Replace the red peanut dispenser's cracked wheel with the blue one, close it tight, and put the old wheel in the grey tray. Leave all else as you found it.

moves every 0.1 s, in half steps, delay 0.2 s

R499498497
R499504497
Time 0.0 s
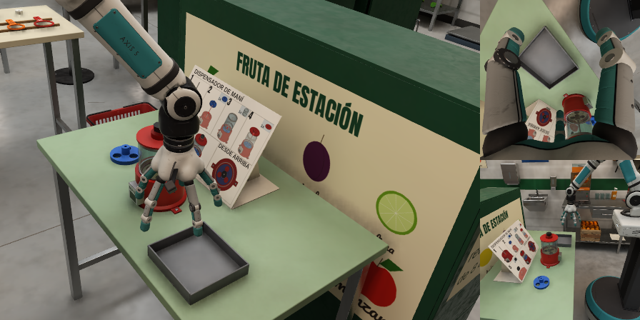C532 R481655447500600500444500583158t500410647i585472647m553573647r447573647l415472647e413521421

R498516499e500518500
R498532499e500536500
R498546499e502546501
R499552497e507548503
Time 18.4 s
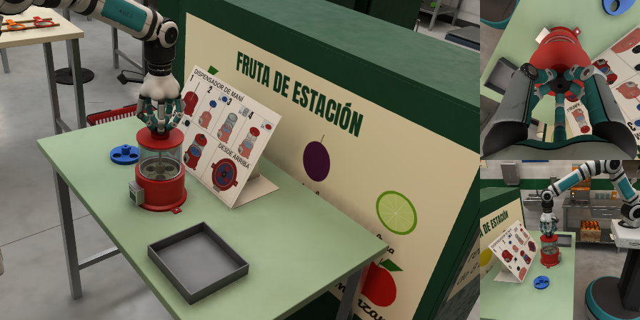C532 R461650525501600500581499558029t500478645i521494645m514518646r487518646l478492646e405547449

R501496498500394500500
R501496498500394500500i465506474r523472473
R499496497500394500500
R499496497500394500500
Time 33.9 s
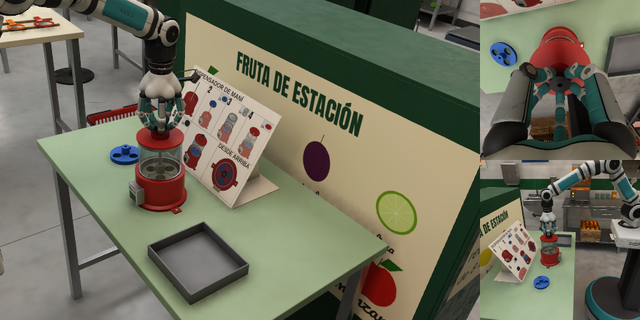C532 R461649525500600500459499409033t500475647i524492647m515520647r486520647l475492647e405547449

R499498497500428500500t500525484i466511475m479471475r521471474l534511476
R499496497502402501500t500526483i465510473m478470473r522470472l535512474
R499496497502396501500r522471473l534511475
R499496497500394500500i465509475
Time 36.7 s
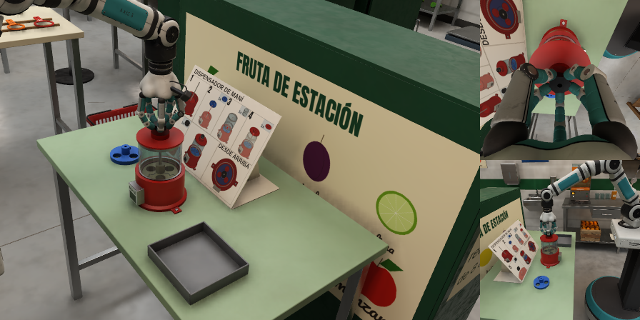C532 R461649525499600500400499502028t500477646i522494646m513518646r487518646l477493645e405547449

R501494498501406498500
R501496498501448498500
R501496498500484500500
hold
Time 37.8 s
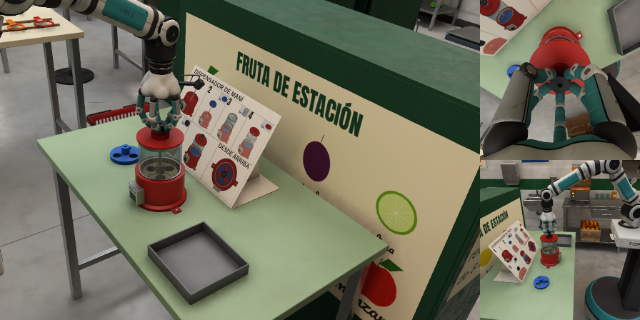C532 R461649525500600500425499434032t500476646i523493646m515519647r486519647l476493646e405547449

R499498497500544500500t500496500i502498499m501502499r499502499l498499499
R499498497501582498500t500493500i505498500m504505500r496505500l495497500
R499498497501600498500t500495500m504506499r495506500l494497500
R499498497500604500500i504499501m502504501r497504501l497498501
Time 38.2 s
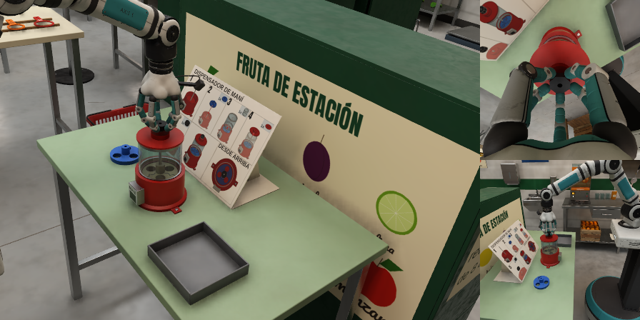C532 R461649525500600500416499446035t500474646i524493646m516521646r485521646l474493646e405547449

R499498497500604500500
R499498497500602500500i501499500r500499500
R499498497502602501500t500499501r500499500
R499496497502604501500
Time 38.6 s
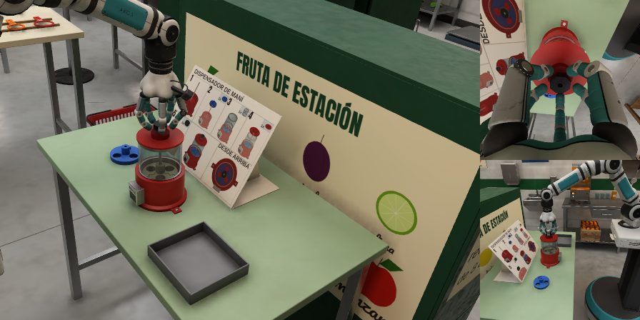C532 R461649525500600500402500519047t500469646i529491646m519526647r481526647l470490646e405547449

R499496497500604500500
R499498497500604500500
R499498497500602500500
R499498497500602500500
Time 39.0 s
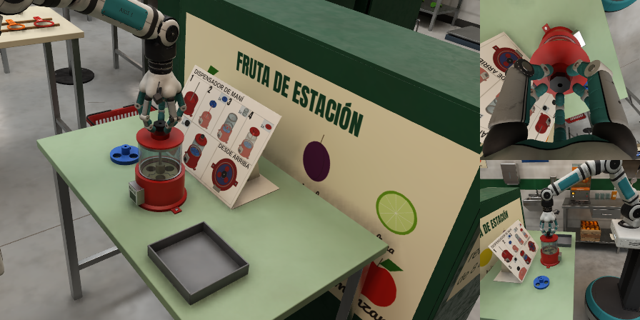C532 R461649525500600500443500582048t500468647i530490646m519526647r481525647l470490646e405547449

R499498497500604500500
R499498497500596500500
R499498497500560500500
R499498497500522500500
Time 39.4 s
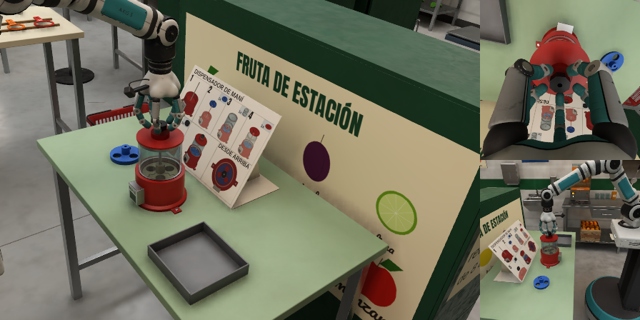C532 R461649525500600500517500599048t500468647i530490646m519526647r481525647l470490646e405547449

hold
hold
Rt500503500i499500501m498498500r501498500l501501501
Rt500506500i496501501m496495500r503496500l504502501
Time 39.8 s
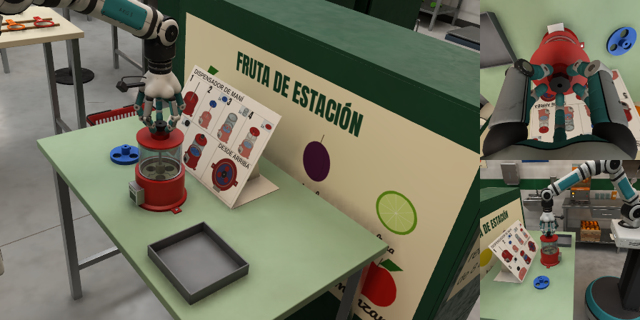C532 R461649525500600500542500591048t500468647i530490646m519526647r481525647l470490646e405547449

R502498496500498500500t500506500i495502500r503496500l505502500
Rt500506500i494502500m496495500r503496500l506502500
R499498497500498500500t500506500i494502500m496495500r504496500l506502500
Rt500501500i494502500m496495500r504496500l506502500
R499498497502498501500t500500499i498501499m500499499r501499499l507502499
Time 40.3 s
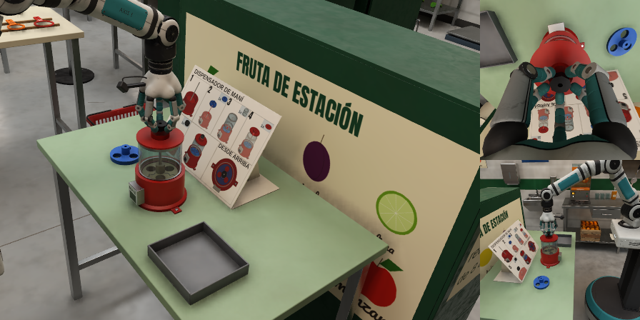C532 R461649525500600500542500591036t500474647i525492647m515521647r484521647l474492647e405547449

R499498497502492501500t500509496i491503495m494491494r506492495l509503495
R499498497500456500500t500520490i477508486m486479485r514480486l523507486
R499496497500418500500t500524487i471509481m482474481r518476482l528509481
R499494497500400500500t500523487i470509481m482473480r518475481l529510480
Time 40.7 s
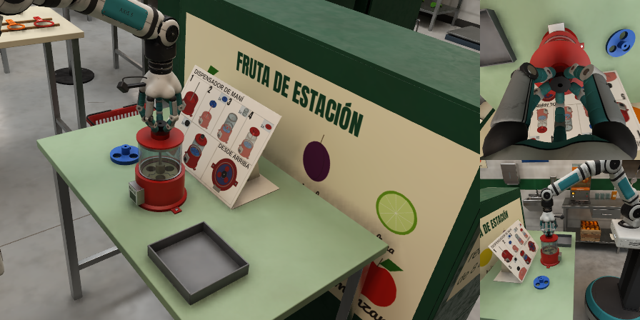C532 R461649525500600500539500592033t500475647i523493647m514520647r485520647l478493648e405547449

R499494497501398498500t500525485i468509478m482470477r520473478l531512477
R499492497501396498500t500528483i465510474m480467473r522471475l534513474
R499492497500396500500t500529482i463510473m480466472r523470473l535514472
R499492497500396500500
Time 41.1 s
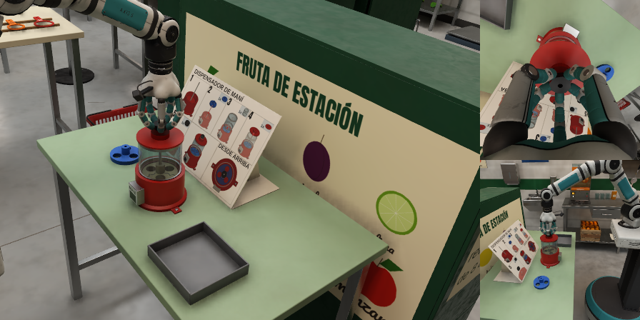C532 R461649525500600500473500596030t500477647i522494646m512520646r486518646l479492646e405547449

R499490497502398501500i463509473m481465472l534515472
R499490497502398501500
R499490497500396500500
R499490497500396500500
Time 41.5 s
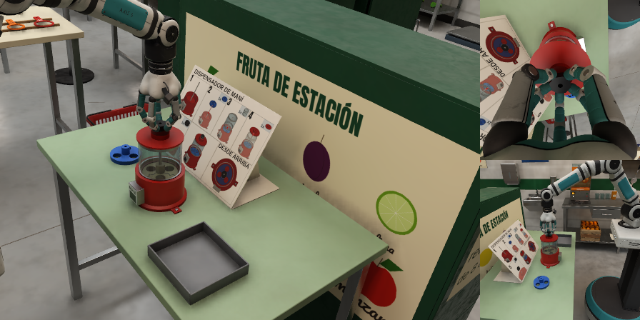C532 R461649525500600500413500550030t500477647i522494646m511520646r486518646l480492646e405547449

R497488497500396500500
R498492495500398500500
R500500496500404500500m481465472l534516473
R499500497500440500500
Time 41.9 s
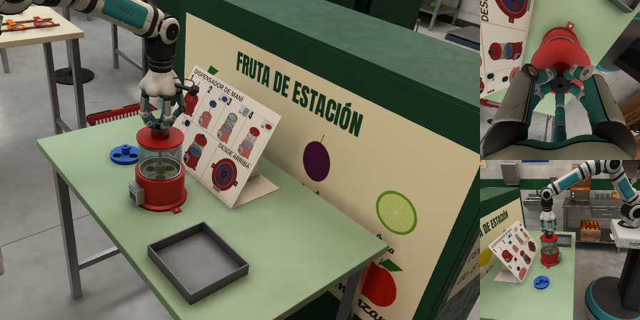C532 R461648525500600500403500475030t500477646i522494646m512520647r487518646l480493646e405547449

R499498497500478500500
Rt500526484i465508475m483467475r520472477l531515476
Rt500521489i472506483m487472482r516478484l524513483
hold
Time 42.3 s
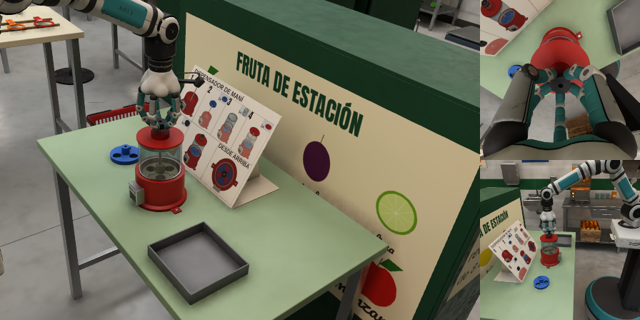C532 R461648525500600500425500434030t500477646i522493646m513520647r487519646l480493646e405547449

Rl525510484
R500500496t500522488i472511481m482474481r513474483l527507483
Ri472514481m480475481r511473483
Rt500523487i472515480m479475480r511472482l529505482
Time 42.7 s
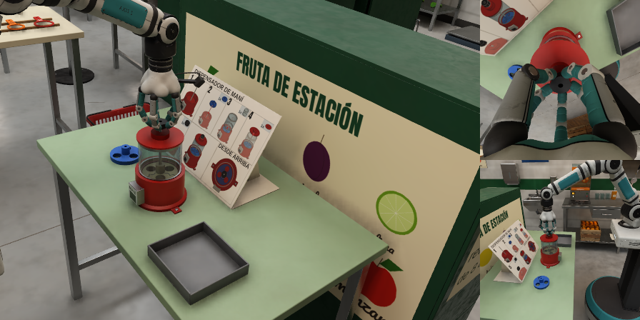C532 R461648525500600500425500434030t500477647i520489646m517517647r491521646l479497646e405547449

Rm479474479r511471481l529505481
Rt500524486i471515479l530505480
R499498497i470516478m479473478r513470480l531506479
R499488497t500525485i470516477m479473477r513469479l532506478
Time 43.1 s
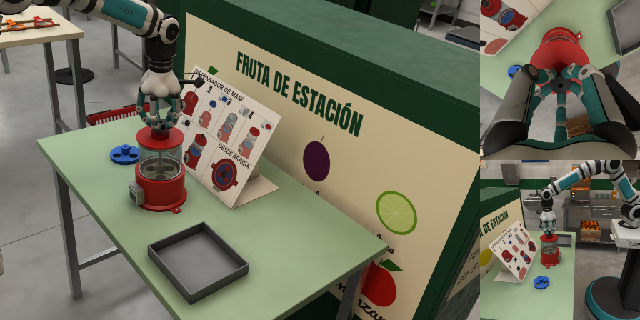C532 R461648525500600500425500434030t500477647i521490646m515517647r489520646l479496646e405547449

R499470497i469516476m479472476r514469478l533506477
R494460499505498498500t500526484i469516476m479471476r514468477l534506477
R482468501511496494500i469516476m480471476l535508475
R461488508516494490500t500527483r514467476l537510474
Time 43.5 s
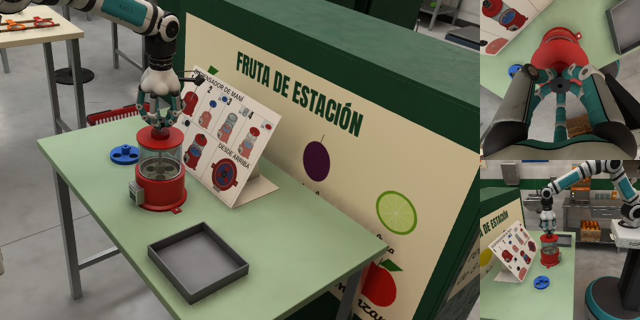C532 R461646525500600500425500434029t500477647i520491646m513518646r488520646l478494646e404546448

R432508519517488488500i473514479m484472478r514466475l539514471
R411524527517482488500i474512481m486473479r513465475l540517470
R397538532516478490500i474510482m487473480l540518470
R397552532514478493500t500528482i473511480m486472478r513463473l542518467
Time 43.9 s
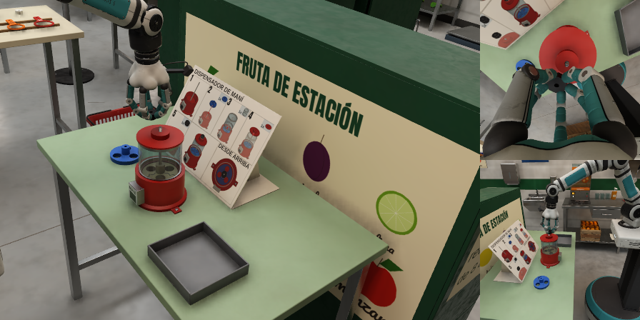C532 R453643528506599510429511431027t500477647i517495644m508516645r489520646l474489649e397541443

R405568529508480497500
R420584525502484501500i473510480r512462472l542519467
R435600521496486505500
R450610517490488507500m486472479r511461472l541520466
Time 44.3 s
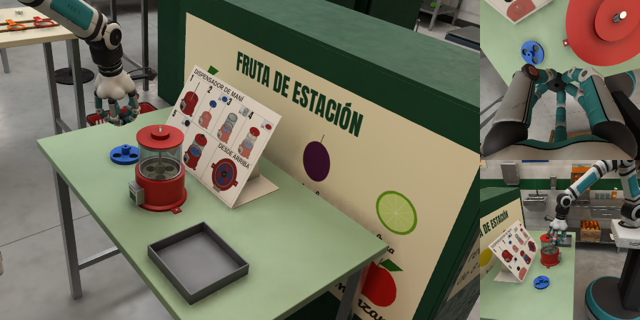C532 R432654535510597520441522422026t500478646i517495644m508516645r488520646l474489649e390539443

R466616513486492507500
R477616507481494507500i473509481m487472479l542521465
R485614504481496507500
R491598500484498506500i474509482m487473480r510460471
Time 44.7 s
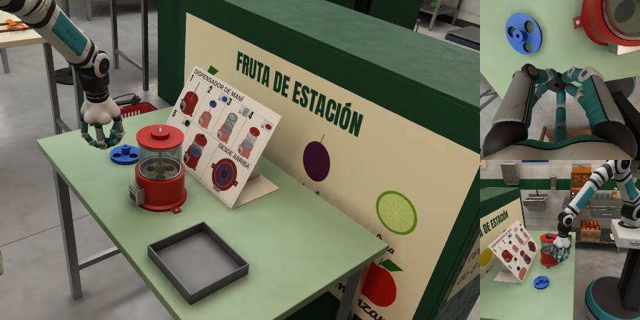C532 R420678539505599513448514416026t500478646i517495644m508516645r488520646l474490649e392549458

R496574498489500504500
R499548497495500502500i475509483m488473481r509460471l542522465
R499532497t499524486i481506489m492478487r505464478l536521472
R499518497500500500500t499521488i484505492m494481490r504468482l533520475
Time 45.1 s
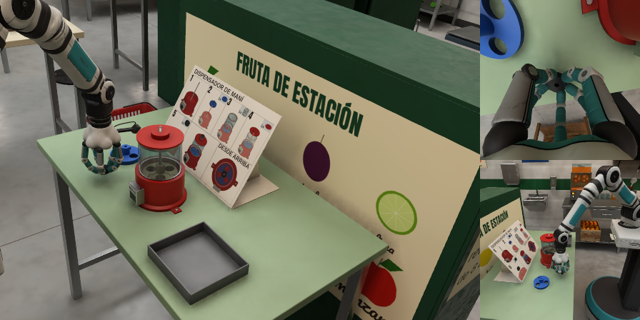C532 R418700540500600501449501414026t500478646i517495644m509516645r488520646l474490649e395563472

R499512497t499523487i483505490m493479488r505466480l535520473
R499512497t499526484i479507487m490477485r507463476l537521470
Rt499528482i475508484m488474482r509460472l540522466
Rt499529481i474508483m487473481r509459471l541522465
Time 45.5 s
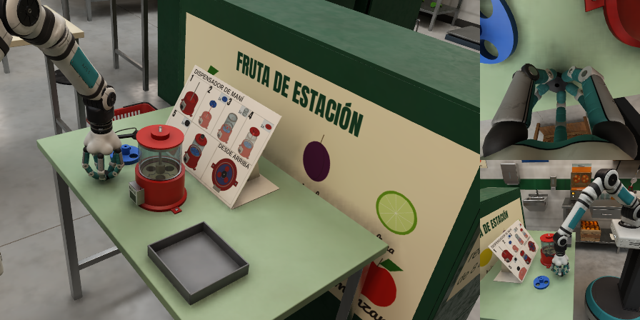C532 R418703540500600500449500414027t500478646i518494645m510516645r489520646l474491648e396566474

Rt500516492i486504493m493485492r509477487l524512486
Rt500499500i500500501m500499500r500499500l501500500
Ri501500500m500501500r499500500l500499500
Rt500499500l499500500
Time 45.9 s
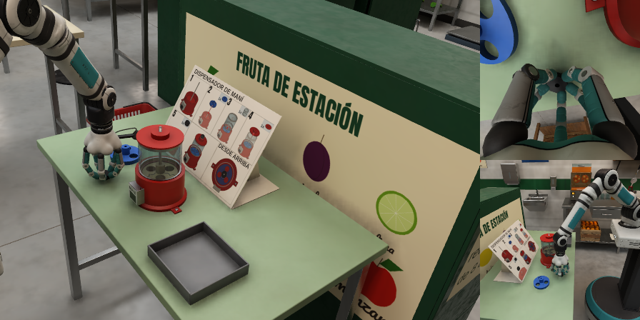C532 R418703540500600500449500414027t500478646i518494645m510517646r490521646l474491648e396566474

R499506497500498500500i500500499m500500499r498499500
R499500497500498500500t500499500r499500500l500500499
R500484496t500496500i505499500m503503500r496503500l496499500
R500460496t500491499i511497500m508509500r492506499l493498499
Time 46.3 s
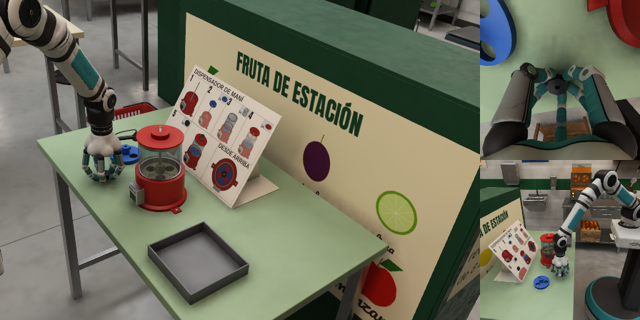C532 R418705540500600500449500414032t500475647i520493645m511518646r488523647l472490648e396566475

R499430497503512499500t500489500i514496501m510511501r491508500l492498499
R499410497508532497500t500489500i514496501m509511501r492508500l492498499
R502394496514556498500t500490500i512496501m508510500r493508500l491497499
R503384493518574499500t500490500i511496500m507509500r493508500l490497500
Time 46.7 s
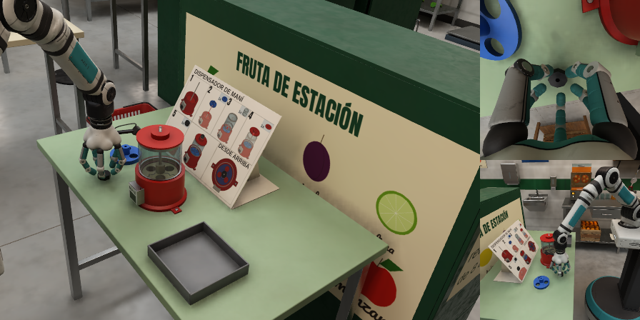C532 R418697540500600500447500415048t500467646i529491646m517525646r482528646l466489647e395562471

R508380493521586503500t500489500i511496500m507509500r493509500l490497500
R512382492522592506500t500489500i511496500m507509500r493509500l489497500
R518384490523594508500t500489500i511496500m507509500r493509500l489496500
R524390487524594511500t500489500i511496500m507510500r493509500l489496500
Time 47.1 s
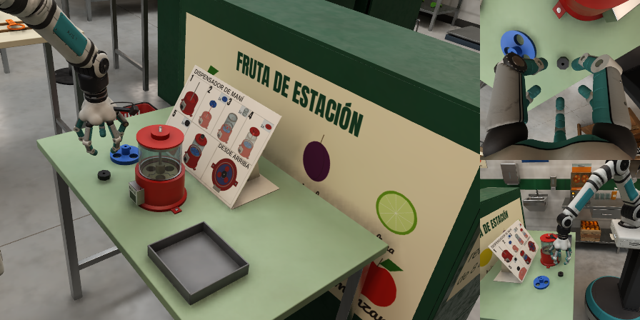C532 R419673539504599513412509453076t500453647i543486646m526537646r473538646l455486647e390547456

R532398484522594514500t500489500i512496500m507510500r493510500l489496500
R539408483521594516500t500489500i512497500m507510500r493510500l489496500
R551422480520594518500t500489500i511497500m507509500r493510500l489497500
R562438476519594520500t500490500i511497500m507509500r493509500l489497500
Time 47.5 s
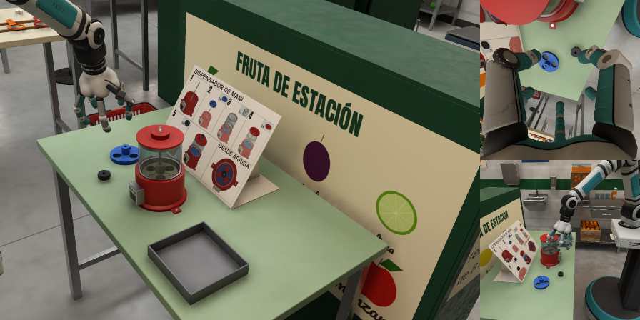C532 R424649537510596525403503523104t500439647i556481647m535548647r465549646l442481647e386537440

R577458472517594521500t500489500i511496500m507509500r493509500l489497500
R588478466513594524500t500488500i511496500m507509500r493509500l489496500
R590498467508594526500r496506500l493498500
R584514470501594527500l497499500
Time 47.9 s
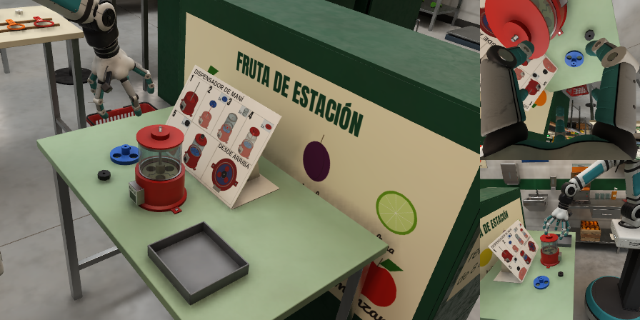C532 R438636533515594530442484580133t500425647i570477647m544560647r456561647l428477647e386534432

R571536475494592528500t500501500
R558554480486590531500t500501500m500501500
R539568487480582530500
R521574492478566525500
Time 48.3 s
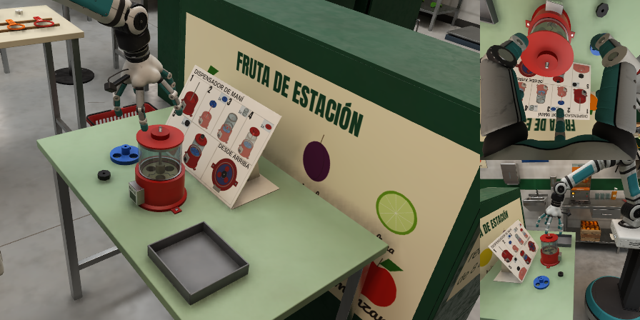C532 R457641526513598518520480596147t500418647i578475647m548566647r452566647l421475647e397540440

R509574495482542516500
R502566496490518507500
R499556497
R497544497
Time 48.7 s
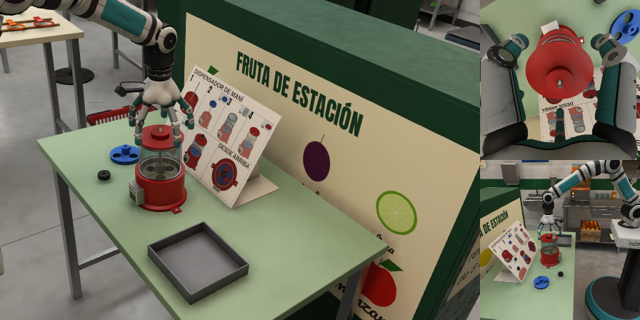C532 R462655525501600501559499581148t500418647i578475647m548566647r452566647l422475647e406548450

R499530497
R499512497
hold
hold
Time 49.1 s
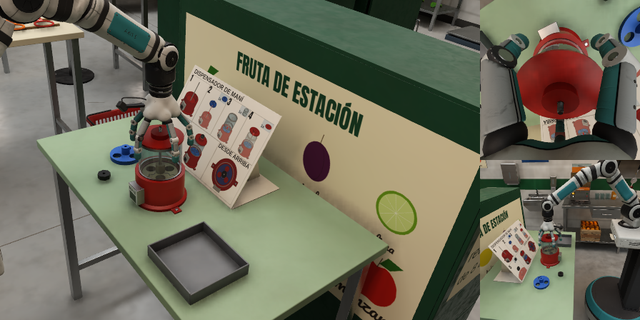C532 R461665525500600499560500580148t500418647i578475647m548566647r452566647l422475647e408552454

hold
Rt500504500i497501500m498498500r502497500l502501500
Rt500505500i496501500m498496500r502496500l504501500
Ri496501500m498496500r502496500
Rt500502500i496501500m498497500r502496500l504501500
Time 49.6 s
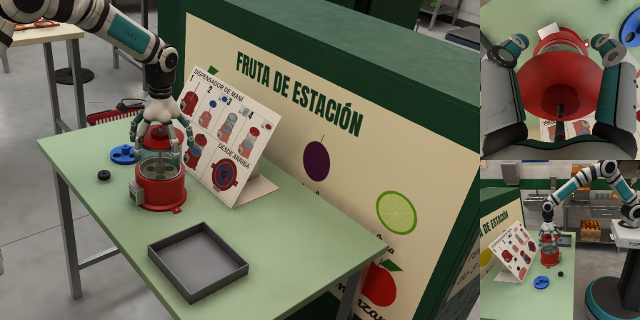C532 R461666525501600500560500580144t500420647i576475647m547565647r453565647l423475647e408552454

Rt500502500i496502500m497497500r503496500l503501500
Rt500502500i496502500m497497500l503501500
Rt500503500i496502500m498497500r503496500l504501500
Rt500503500i496501500m498496500r503496500
Rt500503500i496501500m498496500r503496500l504501500
